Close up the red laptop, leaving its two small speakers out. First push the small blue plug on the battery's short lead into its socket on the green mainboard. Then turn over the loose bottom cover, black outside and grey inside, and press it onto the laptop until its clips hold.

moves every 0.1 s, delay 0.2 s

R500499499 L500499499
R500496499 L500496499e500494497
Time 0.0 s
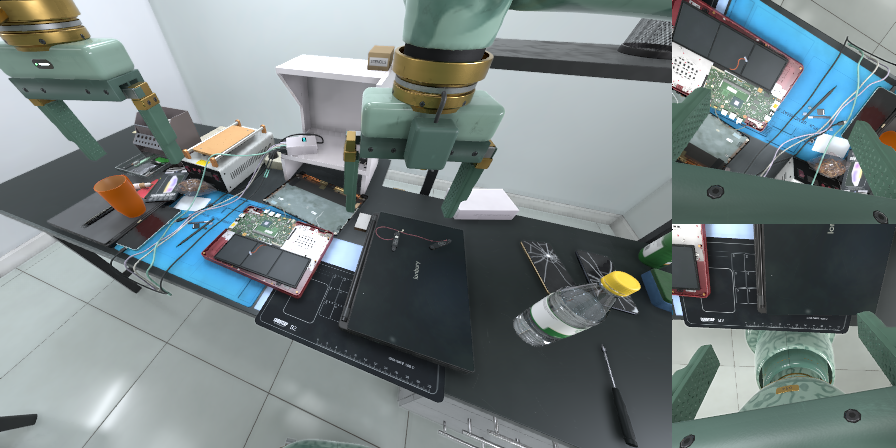C547 R519547299501600500600499493110e589500281 L429540319500600501400500508110e380508270

R500489498501500500500e499485493 L500489498e502482493
R500483497e498477490 L500482498501500500500e503472490
R500482498e498477490 L500482498e504472491
R500490500499500500500e498486495 L500490500500500500500e503481495
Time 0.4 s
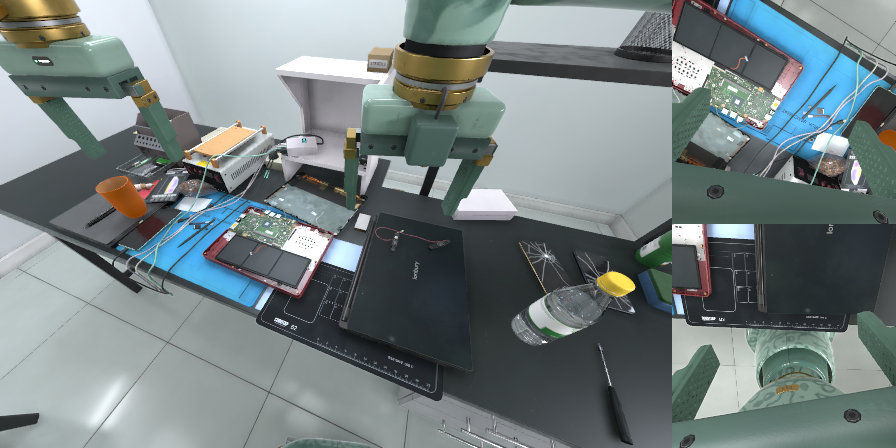C548 R519546300501600500600499493110e589500281 L429540320500600500400500508110e381507269

Re499496498 L500499502e502492499
R500501502
hold
hold
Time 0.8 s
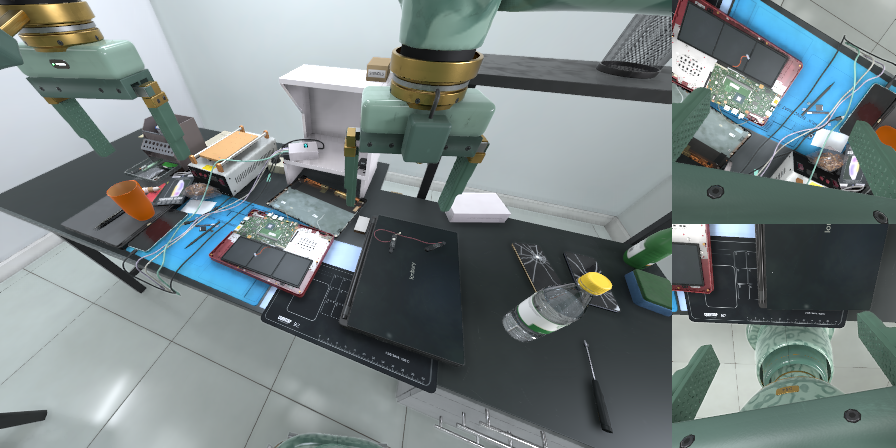C547 R519548302501600499600499493110e588498281 L429541323500600500400500508110e382503270

hold
L503509500499503500494
L507521502498506501482
L511533504496509501500
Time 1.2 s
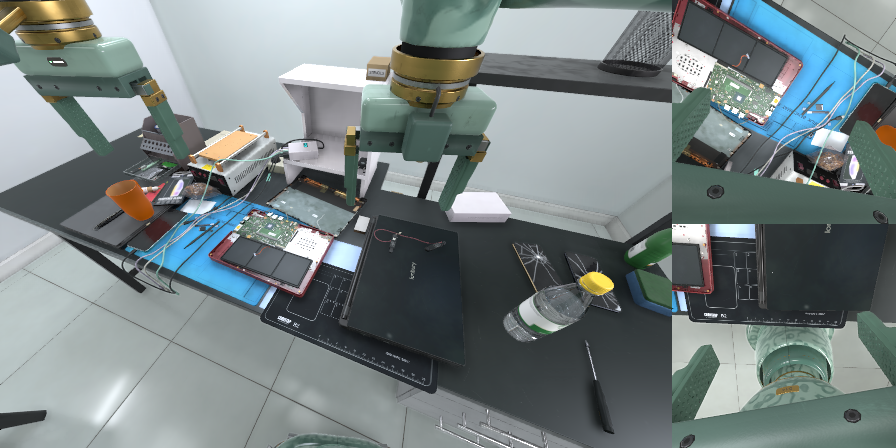C547 R519547302501600500600499493110e588498281 L429541323500600501400500508110e382503270

L514540506496511502488
L515545507496512502500
L516546506496512502488
L516546506495513501500
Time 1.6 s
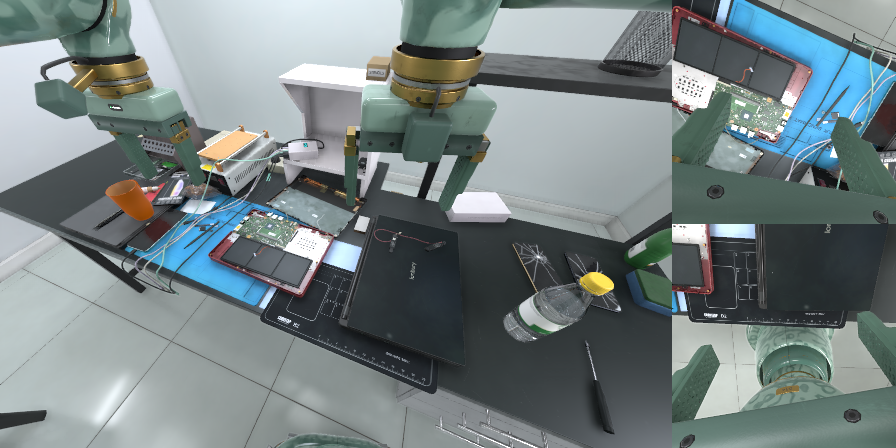C547 R519547302501600500600499493110e588498281 L434555325497600495402499521080e384508275

L516546507495513501487
L515547507495513502500
L515547506496512502490
L515544506496512501500
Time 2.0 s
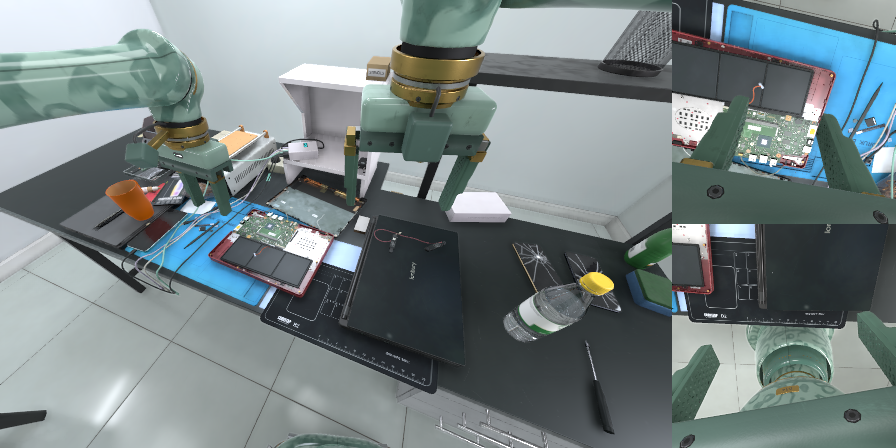C547 R519547302501600500600499493110e588498281 L440575328494599488408499539055e389517284

L514540506497511501495
L510531505498509501500
L507521503498506501500
L504510501499503500500
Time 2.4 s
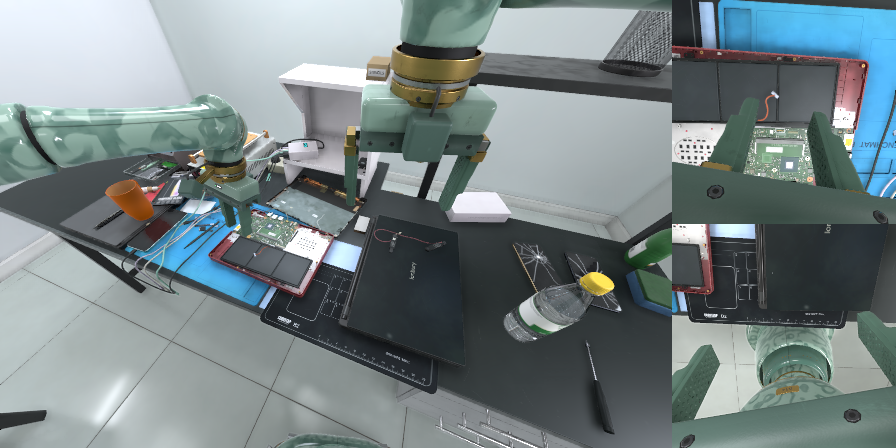C547 R519547302501600500600499493110e588498281 L446593331489598484416499554040e397527292

L501503500
hold
hold
hold
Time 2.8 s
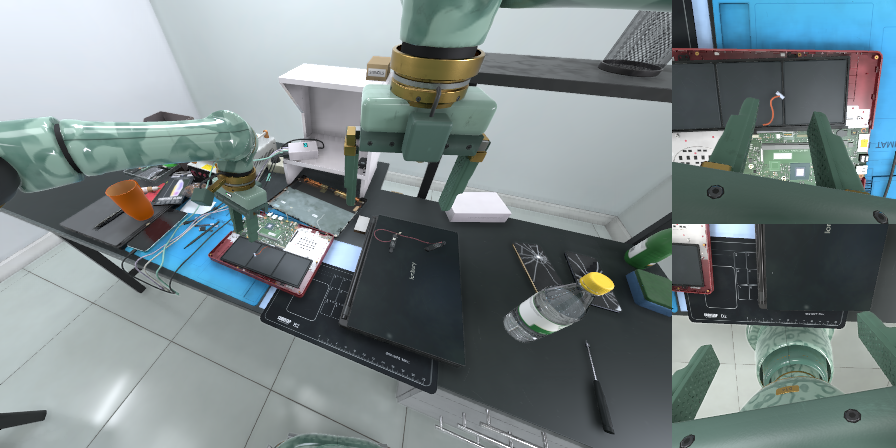C547 R519547302501600500600499493110e588498281 L447597331488598483418500557040e400530295

hold
hold
L500498499
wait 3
L500505499499504501497
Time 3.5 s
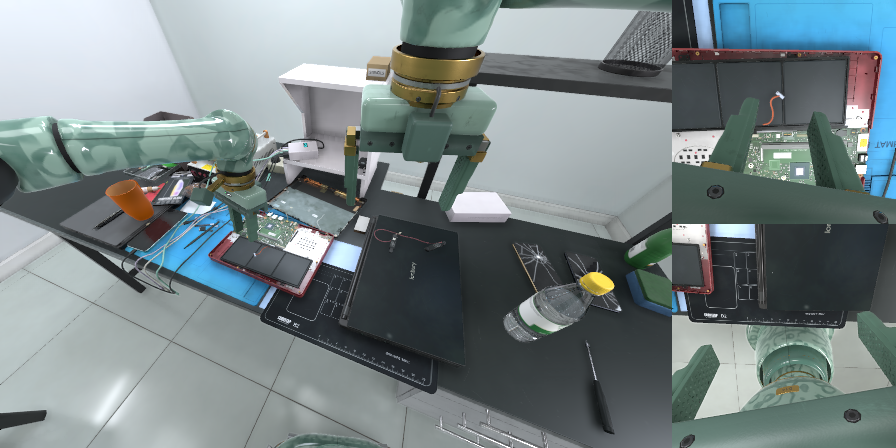C547 R519547302501600500600499493110e588498281 L447597331488598483418500557040e399530295

L499510499499508502500
L499515499498512503495
L498518499497515503490
L498520498497516503500
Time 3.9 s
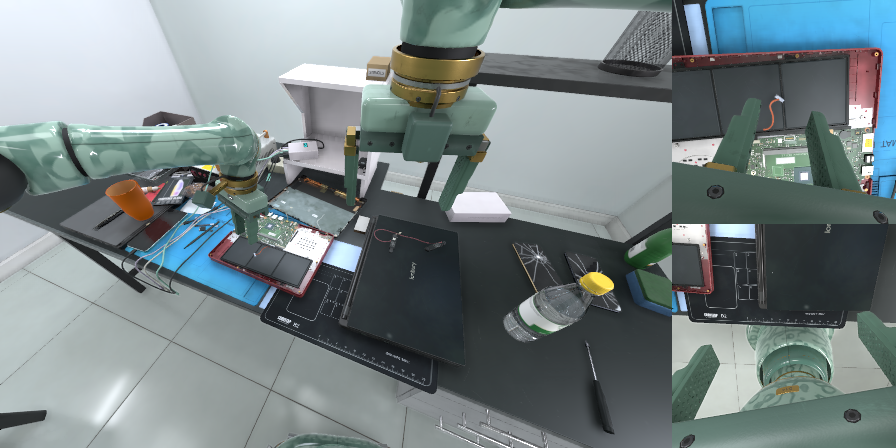C547 R519547302501600500600499493110e588498281 L447600331485597483422499563032e400531295

L498520499497516504495
L499519499497515504500
L499518499497515503500
L499514499498512502500
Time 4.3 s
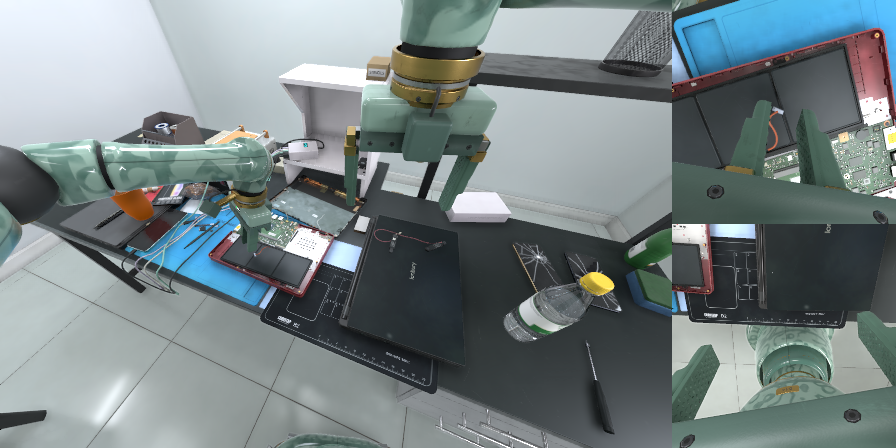C547 R519547302501600500600499493110e588498281 L447608331476595482439499579022e404536297

L499510499499509502500
L499505499
L500502499500502501497
L500500499500500500500
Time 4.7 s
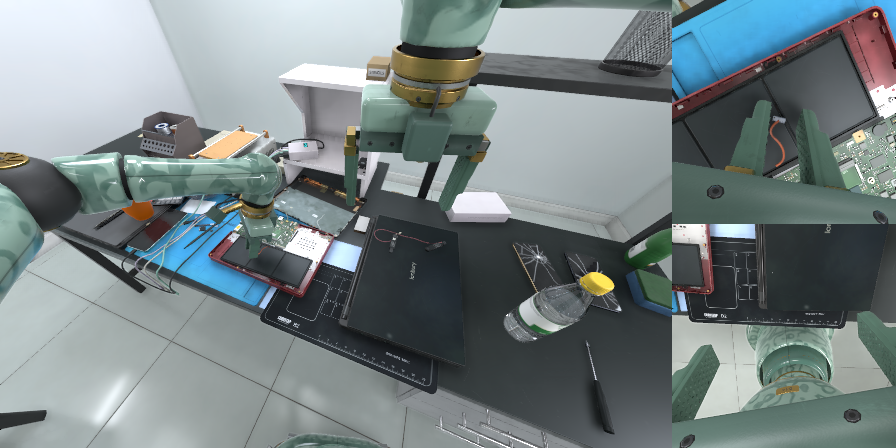C547 R519547302501600500600499493110e588498281 L446614331470594484452500588022e406541298

L500499500
hold
hold
hold
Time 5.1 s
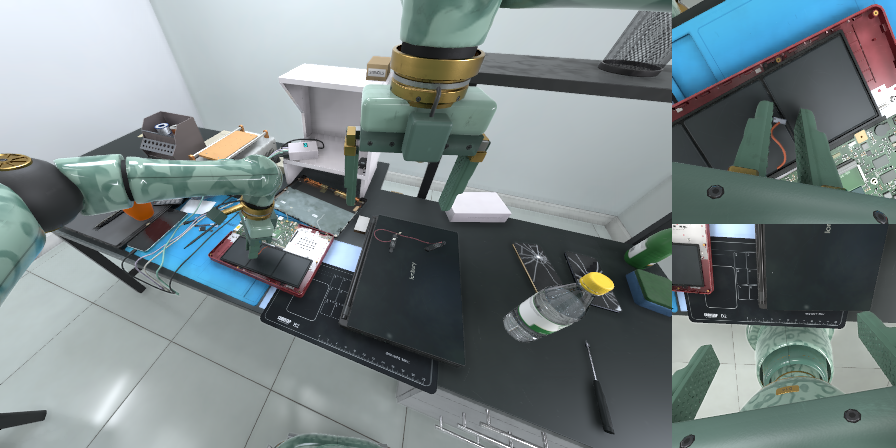C547 R519547302501600500600499493110e588498281 L446614331470594484452500588019e407541298

L500501499
L500503499
L500505499
L500505499
L500505499
L500504499
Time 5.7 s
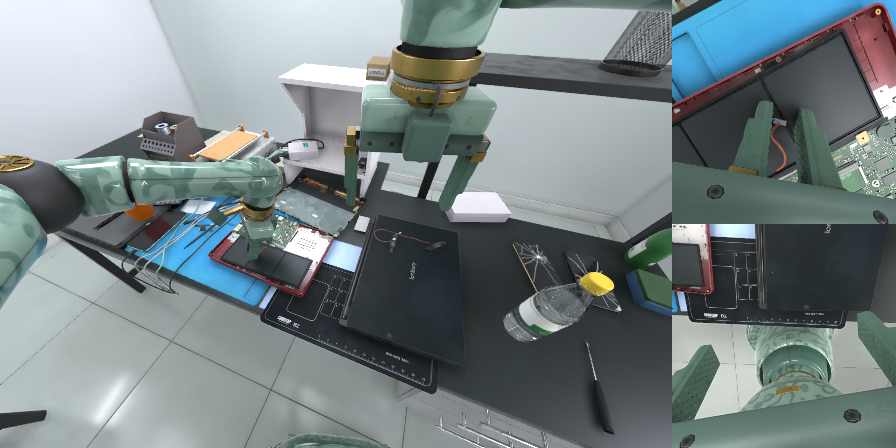C547 R519547302501600500600499493110e588498281 L446615331470594484452500588019e407542298

L500499499
hold
hold
hold
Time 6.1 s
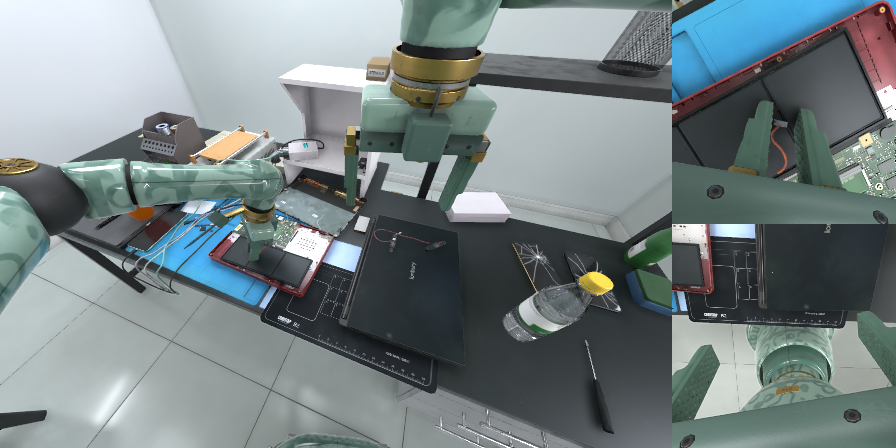C547 R519547302501600500600499493110e588498281 L446616331470594484452500588019e407542299

hold
L500500500
L500500500500500500497
L500499499
L500498498
hold
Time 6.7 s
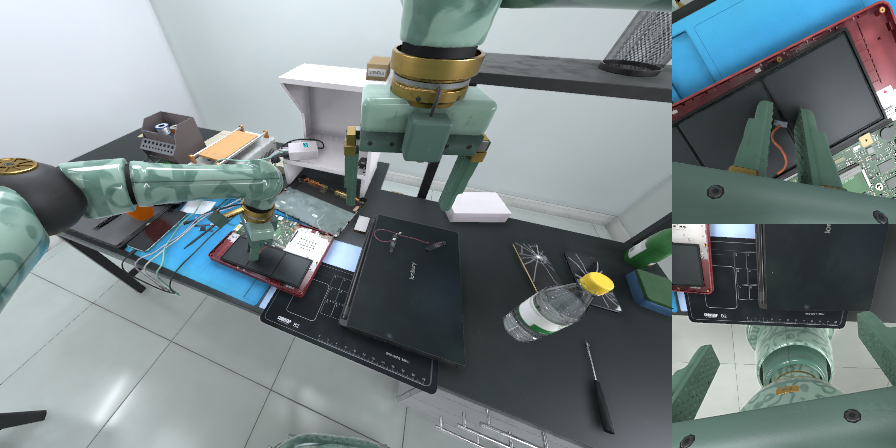C547 R519547302501600500600499493110e588498281 L446616331470594484452500588016e407542298

hold
hold
L500499500
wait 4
L500499499500500500493
hold
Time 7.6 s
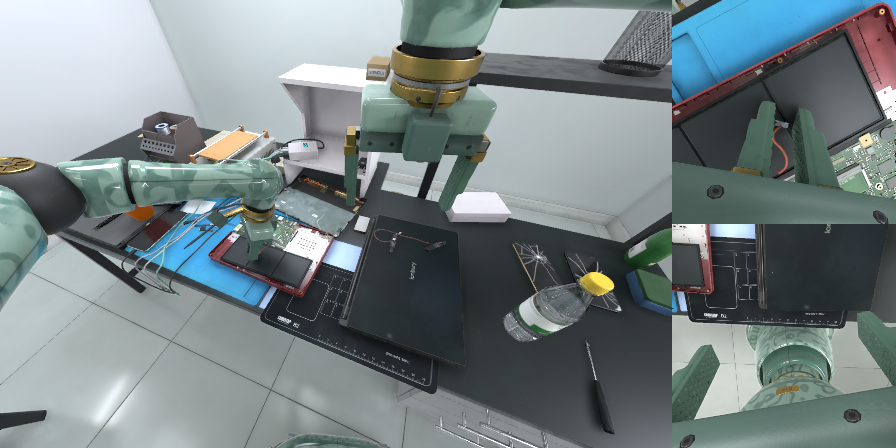C547 R519547302501600500600499493110e588498281 L446616330470594484452500588016e407542298

L500499500500500500496
hold
hold
hold
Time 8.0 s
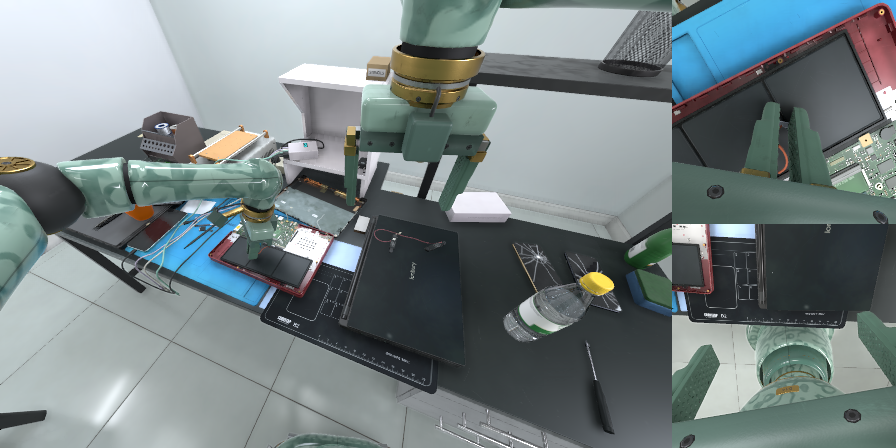C547 R519547302501600500600499493110e588498281 L446616330470594484452500588010e407542298

L501497503500494500500
L502494507500487500500
L503494511500481500500
L504497514500477500500
L505500515501474500500
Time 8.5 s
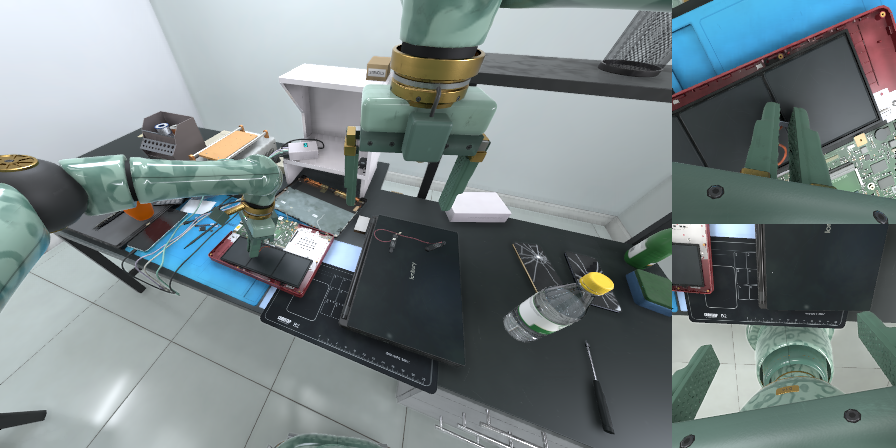C547 R519547302501600500600499493110e588498281 L446615332472594481445500583010e408541299

L505500515501474500500
L505500515500475500500
L505500514500477500500
L503503509501485500500
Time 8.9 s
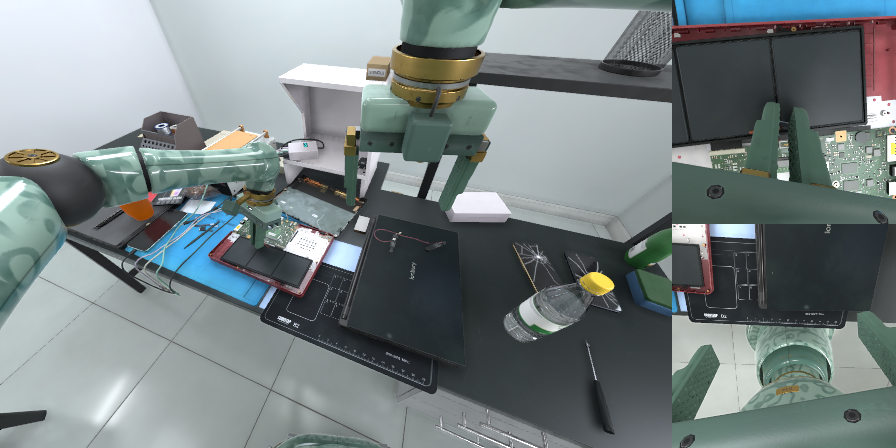C547 R519547302501600500600499493110e588498281 L448614338480594472419500559010e413541301

L501504504501493500500
L500503501
hold
hold
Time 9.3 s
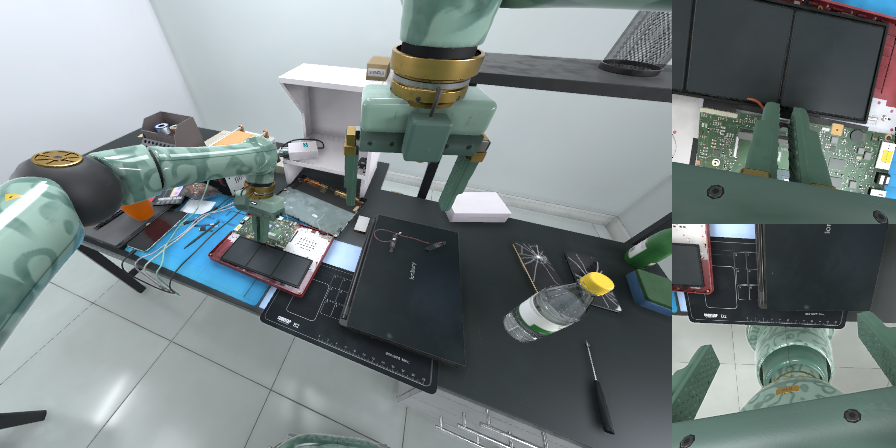C547 R519547302501600500600499493110e588498281 L449616342487594468408500539010e417542302

hold
L500500499
L500501498
L499502498
L499502499
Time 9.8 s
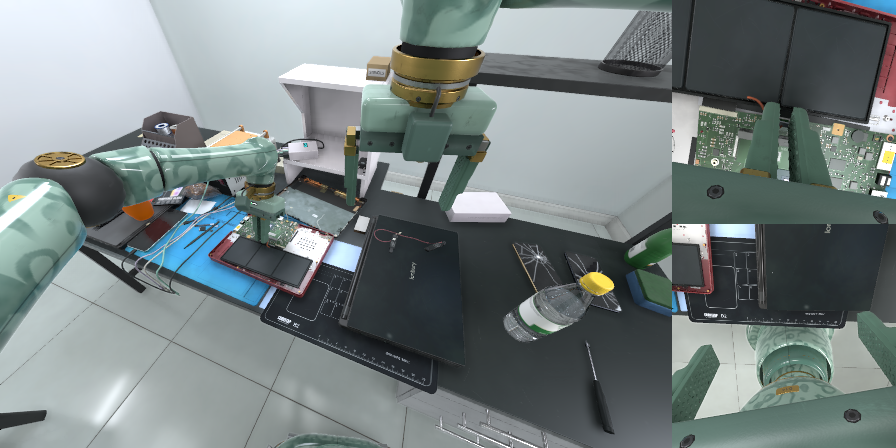C547 R519547302501600500600499493110e588498281 L450616342487594469408500539010e417543302

L500502499
L500502499
L500499499
hold
hold
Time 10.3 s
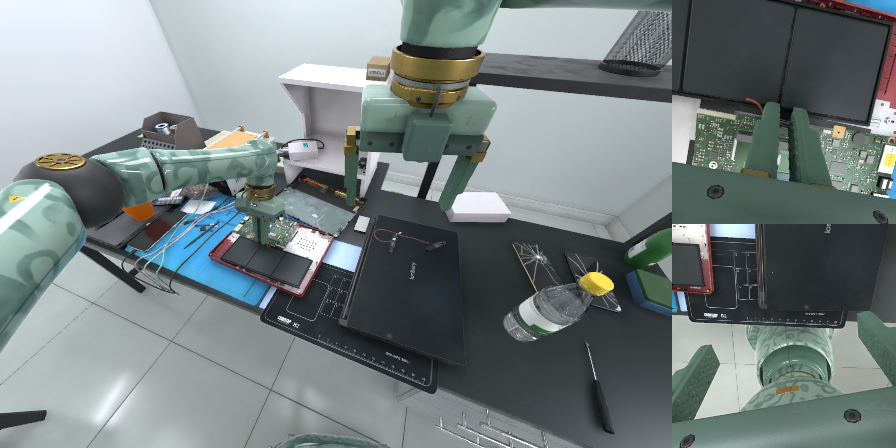C547 R519547302501600500600499493110e588498281 L449617342487594469408500539010e417543302

hold
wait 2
L500500500
L500501500
hold
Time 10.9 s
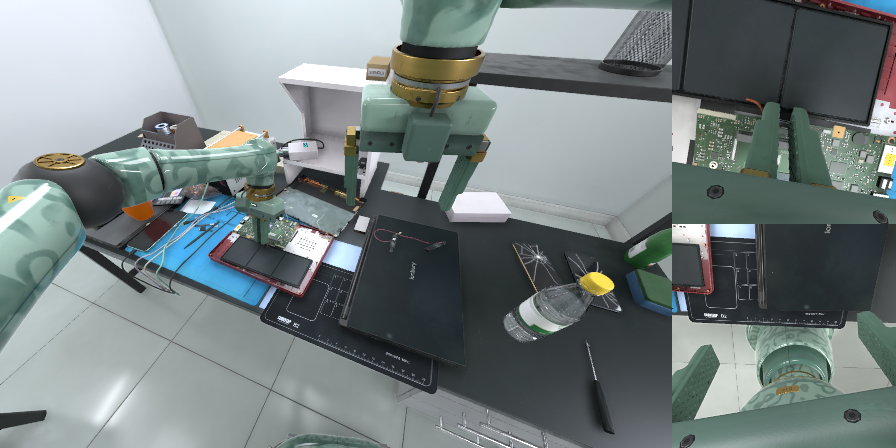C547 R519547302501600500600499493110e588498281 L449617342487594469408500539010e417543302

hold
L500502500
L500504500
L500506499
L500508499
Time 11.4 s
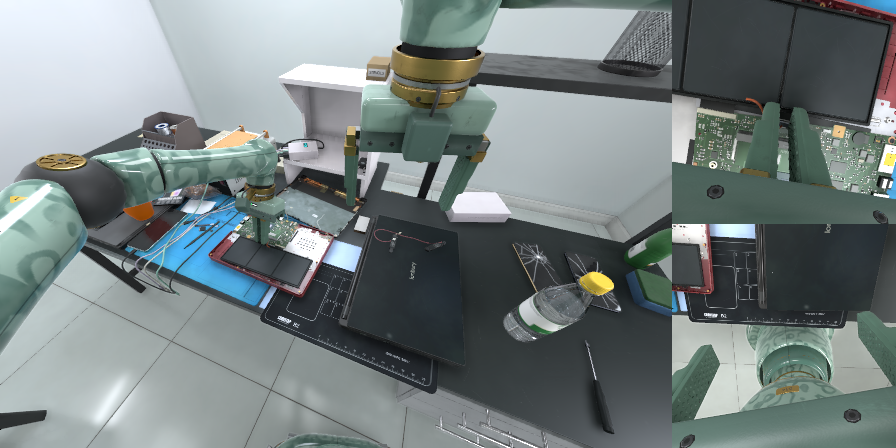C547 R519547302501600500600499493110e588498281 L449617342487594469408500539010e417543302

hold
hold
hold
R496507509504503499491 L500504499
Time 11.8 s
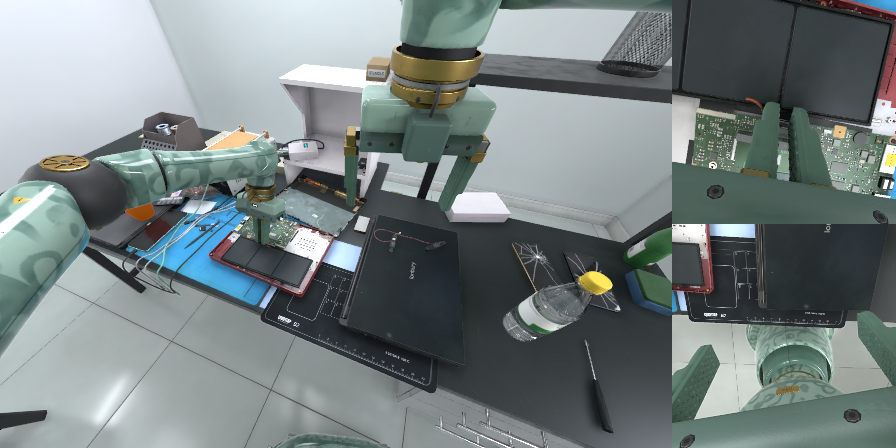C547 R519548302501600500600499493110e588498281 L449617343487594469408500539010e417544303

R491514518509506497474 L500501499500500500510
R486522528513510495500 L500500500500500500506
R483526533517512494483
R482529536519513494500
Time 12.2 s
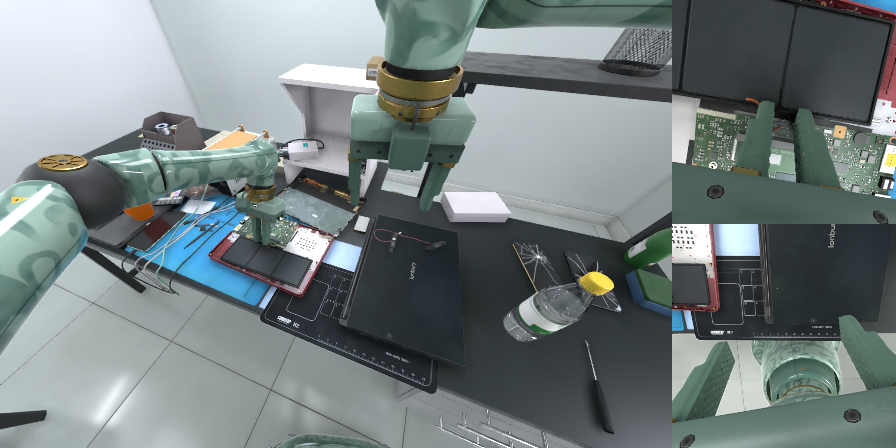C547 R517551307504600508599497487084e586498282 L449617342487594469408500539020e417543302

R482530538520513494483 L500498499
R482530538520513494500 L500490499
R482529537520513494482 L500482500
R483529536519513495500 L500480501502503500500
